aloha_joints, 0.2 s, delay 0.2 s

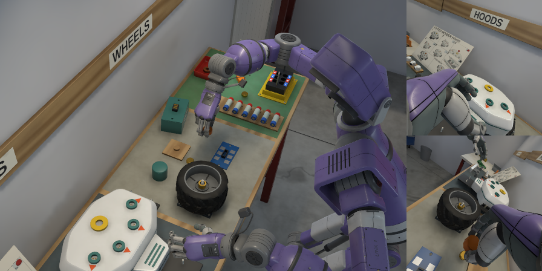R joints 108 48 -79 101 101 -63 -25, 504 -94 1021, 0 0 -100, 27 96 0, 26, tips 15 25 124, 24 66 126, 6 66 125, -10 43 56. L joints -21 70 53 123 71 -40 78, 479 369 1091, 50 -65 -57, -79 -61 -1, 53, tips 15 -13 124, 21 -81 125, 4 -81 125, -13 -81 122. Torso joints 440. Base. Camera 369 1076 2149, 9 -71 -70, -98 -19 7
[-0.363, 1.227, 0.929, 2.149, 1.244, -0.693, 1.365, 0.56, 0.015, -0.013, 0.124, 0.021, -0.081, 0.125, 0.004, -0.081, 0.125, -0.013, -0.081, 0.122, 1.889, 0.839, -1.374, 1.760, 1.770, -1.099, -0.440, 0.27, 0.015, 0.025, 0.124, 0.024, 0.066, 0.126, 0.006, 0.066, 0.125, -0.010, 0.043, 0.056, 0.440, 0.000, 0.000, 0.000]

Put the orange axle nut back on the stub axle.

[-0.365, 1.227, 0.924, 2.147, 1.244, -0.689, 1.363, 0.55, 0.015, -0.012, 0.124, 0.021, -0.081, 0.125, 0.004, -0.080, 0.125, -0.013, -0.082, 0.121, 1.886, 0.452, -1.365, 1.482, 1.924, -1.269, -0.846, 0.12, 0.017, 0.041, 0.121, 0.023, 0.056, 0.123, 0.006, 0.059, 0.123, -0.010, 0.043, 0.056, 0.441, 0.000, 0.000, 0.000]
